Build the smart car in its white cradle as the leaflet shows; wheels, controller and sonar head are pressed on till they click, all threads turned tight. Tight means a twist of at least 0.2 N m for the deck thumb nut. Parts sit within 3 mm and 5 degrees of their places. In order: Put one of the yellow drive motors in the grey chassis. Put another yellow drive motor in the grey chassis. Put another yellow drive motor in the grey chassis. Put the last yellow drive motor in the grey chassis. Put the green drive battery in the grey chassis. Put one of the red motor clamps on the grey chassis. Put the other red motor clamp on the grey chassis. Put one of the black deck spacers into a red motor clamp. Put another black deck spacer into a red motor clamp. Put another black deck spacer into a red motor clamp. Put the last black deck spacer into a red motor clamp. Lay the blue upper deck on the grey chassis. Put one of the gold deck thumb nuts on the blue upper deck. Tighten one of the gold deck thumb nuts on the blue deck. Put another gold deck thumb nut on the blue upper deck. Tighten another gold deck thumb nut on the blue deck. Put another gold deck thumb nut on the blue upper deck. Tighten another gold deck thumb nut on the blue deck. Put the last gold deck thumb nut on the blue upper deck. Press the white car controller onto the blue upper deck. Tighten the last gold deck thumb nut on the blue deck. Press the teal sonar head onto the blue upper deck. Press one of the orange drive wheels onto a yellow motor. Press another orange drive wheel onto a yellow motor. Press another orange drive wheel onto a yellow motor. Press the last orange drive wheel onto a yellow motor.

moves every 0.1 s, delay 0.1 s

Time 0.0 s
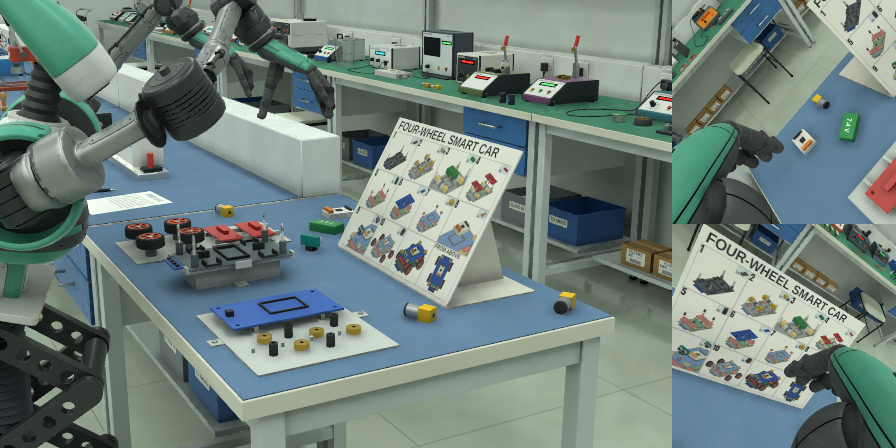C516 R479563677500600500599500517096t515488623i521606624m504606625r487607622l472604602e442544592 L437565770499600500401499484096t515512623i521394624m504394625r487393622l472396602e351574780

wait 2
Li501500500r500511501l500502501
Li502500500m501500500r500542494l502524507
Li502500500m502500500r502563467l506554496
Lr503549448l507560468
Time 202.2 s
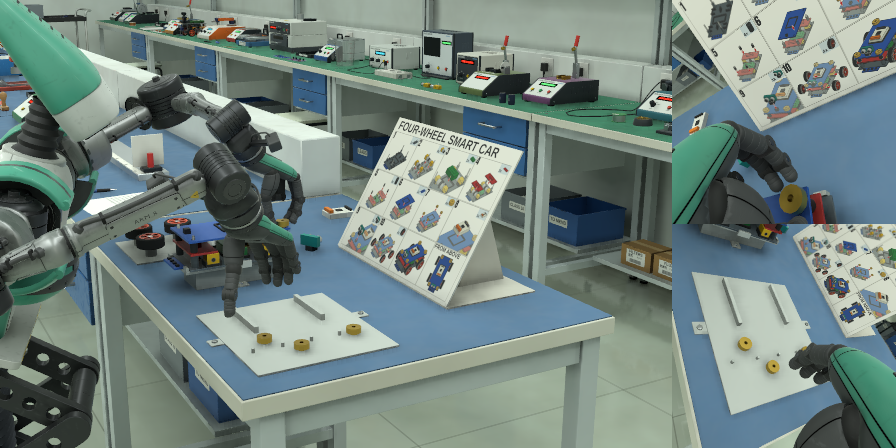C516 R467607556499600499534501594096t515479618i521614619m504615621r488616617l473611598e388585506 L472613680499600500428500431029t515475624i524431625m506431625r490460566l478461560e411565736

L501500500
hold
L500500500
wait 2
L500500500t500498500i500502500m501501500
L500501500500501500500t500496500i500504500m501504500
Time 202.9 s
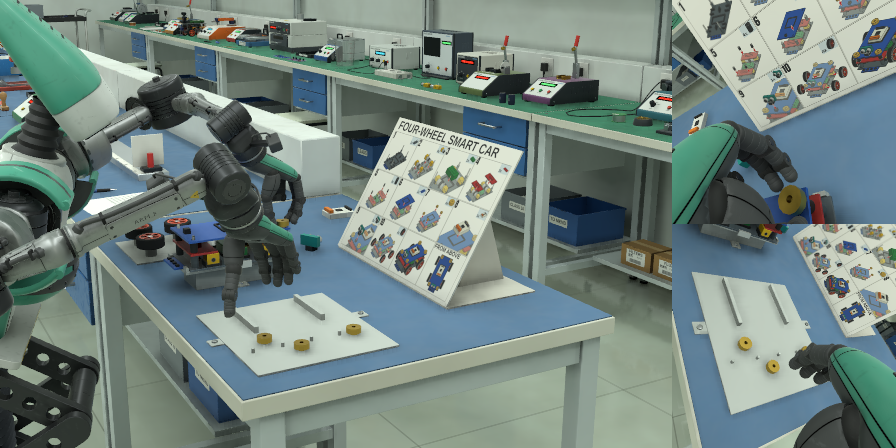C516 R467607556499600499534501594096t515479618i521614619m504615621r488616617l473611598e388585506 L473613680499600500428500431029t515475624i524431625m506431625r490460566l478461560e411565735

Lt500496500i500504500
L499500500t500496500i500505500m500504500
Lt500496500m500504500
L499499500500504500500t500495499m499502499l500500499
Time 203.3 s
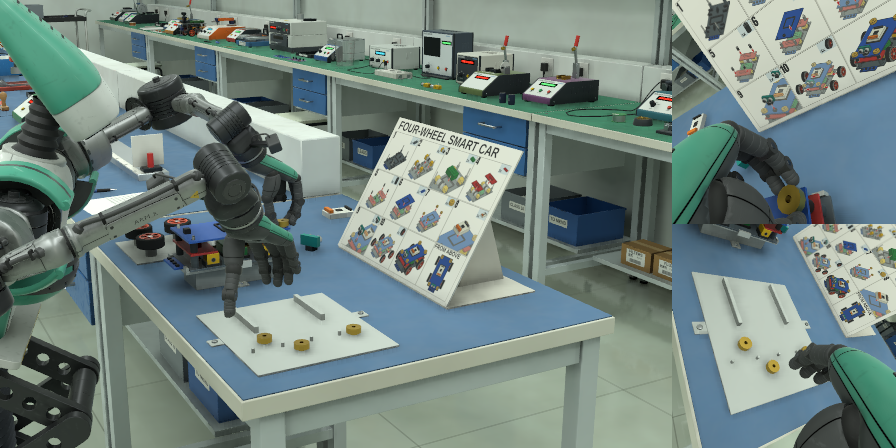C516 R467607556499600499534501594096t515479618i521614619m504615621r488616617l473611598e388585506 L473614680499600500427500431020t515471624i524436626m507436625r490460566l478461560e411566736

L500500500499524500500t501490497i499505498m499504498r500500497l501500497
L499500500499547501500t501490497
L499500501499560500500r500500497l501499497e462520537
L500499501499563500500t500490497i499505498m500505498r500500497l501499497
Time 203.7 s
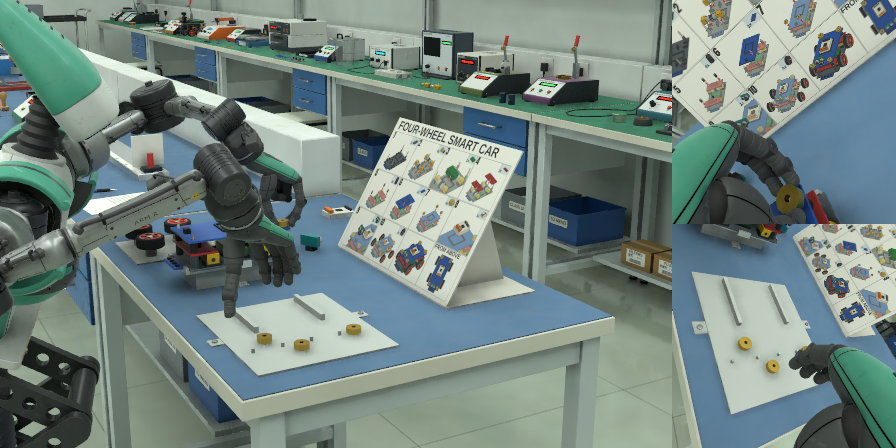C516 R467607556499600500534501594096t515479618i521614619m504615621r488616617l473611598e388585506 L473614680498600500406498467017t516469624i524437625m506436625r490460563l479461557e406569742

L500499501499561499500t499489496i499506498m500506498
L500499501499558499500t499487496i499507498r500500497l500500498e481517514
L500499500499556499500l500500498
L501499500499556500500t499487496i499508498m500507498r500499497l500500498
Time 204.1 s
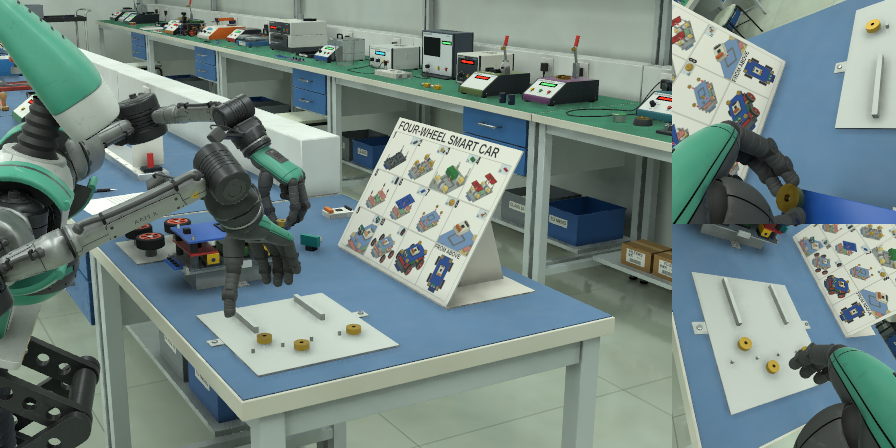C516 R467607556499600499534501594096t515479618i521614619m504615621r488616617l473611598e388585506 L473614681499600501412499547016t516468623i524437625m506437624r490460560l479460554e394577752

L501499500499557500500l500499498e517519494
L501499500499560500500
L501499500499563500500t499486496r500499499l500499499
L500499500499565500500
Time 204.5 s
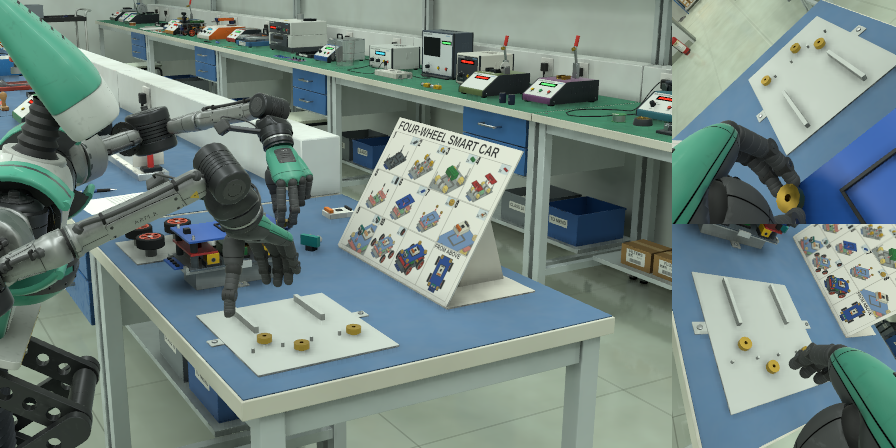C516 R467607556499600499534501594096t515479618i521614619m504615621r488616617l473611598e388586506 L473614681500600501472499596016t516468624i524437625m506437625r490459557l479459552e400583749

L500499499499565500500e546499461
L500499499500565501500r499499499l500499499
L500499499501554501500e535492459
L500499499500531501500
